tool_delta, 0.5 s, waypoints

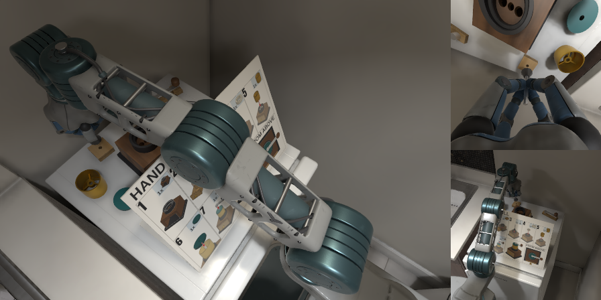R -308 564 370, -18 97 14, -84 -8 -54, 4, tips 0 -10 158, 12 0 158, 0 13 158, -12 0 157. Base. Camera 696, 4 87 49, 100 -5 0

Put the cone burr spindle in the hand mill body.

R529462435507499538496t500505498i492500496m500491495r506500497 B500500500
